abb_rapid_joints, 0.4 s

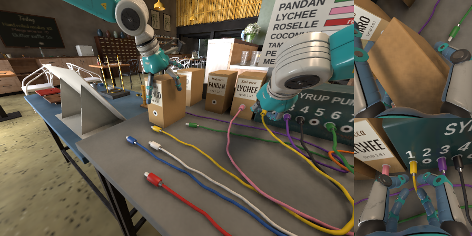R joints 85 25 -92 83 -144 68 67, 618 -56 88, 75 -4 -66, -59 -48 -64, 25, tips 0 -19 123, 19 0 123, 0 19 123, -19 0 123. L joints 93 68 -100 105 -106 46 -39, 560 273 139, 49 -12 -86, -25 -97 0, 93, tips 0 55 123, 96 0 108, 0 -52 123, -96 0 108. Torso joints 446. Base. Head 26 28. Camera 159 40 247, 80 39 -46, 44 -90 0
T_ROB_R: MoveAbsJ [84.8,25.1,-91.8,82.7,-144.0,67.9,66.9], vmax, fine, tool0;
T_ROB_R: g_MoveTo 24.8;
T_ROB_R: Set_thumb [0.0,-19.1,123.1];
T_ROB_R: Set_index [18.9,0.0,122.7];
T_ROB_R: Set_middle [0.0,19.1,123.1];
T_ROB_R: Set_ring [-19.1,0.0,123.1];
T_ROB_L: MoveAbsJ [92.8,68.4,-100.0,105.0,-105.9,45.6,-39.0], vmax, fine, tool0;
T_ROB_L: g_MoveTo 92.6;
T_ROB_L: Set_thumb [0.0,54.5,123.0];
T_ROB_L: Set_index [96.1,0.0,108.4];
T_ROB_L: Set_middle [0.0,-51.5,122.9];
T_ROB_L: Set_ring [-96.5,0.0,108.1];
Set_torso [445.9];
Set_base [0.0,0.0,0.0];
Set_head [25.8,27.6];

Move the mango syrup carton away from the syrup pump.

T_ROB_R: g_MoveTo 24.7;
T_ROB_R: Set_thumb [0.0,-18.4,122.6];
T_ROB_R: Set_index [18.9,0.0,122.6];
T_ROB_R: Set_middle [0.0,18.8,122.4];
T_ROB_R: Set_ring [-19.6,0.0,122.9];
T_ROB_L: g_MoveTo 85.7;
T_ROB_L: Set_thumb [0.0,49.0,123.0];
T_ROB_L: Set_index [96.8,0.0,108.9];
T_ROB_L: Set_middle [0.0,-49.9,123.9];
T_ROB_L: Set_ring [-96.7,0.0,107.6];
Set_head [25.7,27.6];
